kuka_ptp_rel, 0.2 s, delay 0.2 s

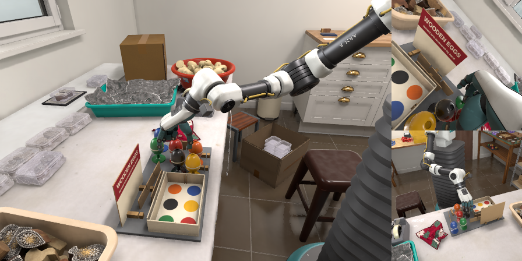R joints 7 41 88 21 -63 32, 465 -533 118, -1 -2 -100, 87 -50 0, 51, tips 15 2 124, 15 93 125, 6 43 75, -10 40 66, -21 39 60. Torso joints 396. Base. Camera 759 5 546, -49 -70 -52, -81 58 -2

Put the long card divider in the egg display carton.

PTP_REL {A1 4.51, A2 -3.77, A3 -4.80, A4 -9.19, A5 -0.72, A6 4.31}
GRIP(26.1)
SET_thumb({thumb_x -0.1, thumb_y 5.7, thumb_z 0.2})
SET_index({index_x 0.0, index_y -5.8, index_z 0.2})
